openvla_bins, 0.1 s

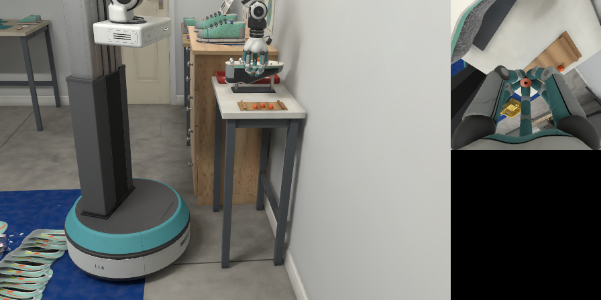R 123 -328 1699, -3 90 43, -6 43 -90, 14, tips 0 -15 146, 15 -5 146, 9 12 146, -9 12 145, -15 -5 146. Camera 1379, 3 -90 -43

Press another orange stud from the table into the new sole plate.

133 111 137 128 120 124 0 128 128 128 128 128 128 128 128 128 128 128 128 128 128 128
